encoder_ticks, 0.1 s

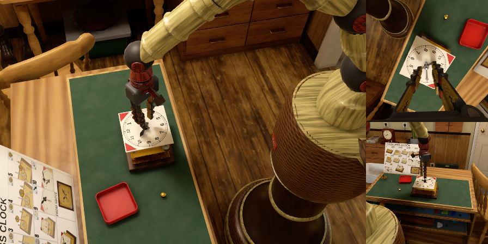R joints 2 26 28 84 1 42 44, 647 -16 180, 0 1 -100, 72 69 1, 29. Torso joints 389. Base. Camera 557 718 1220, -3 -57 -82, -100 1 3
2068,2341,2371,3000,2058,2526,2546,29,389,0,0,2048

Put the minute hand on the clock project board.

2073,2346,2371,2995,2050,2523,2546,29,389,0,0,2048
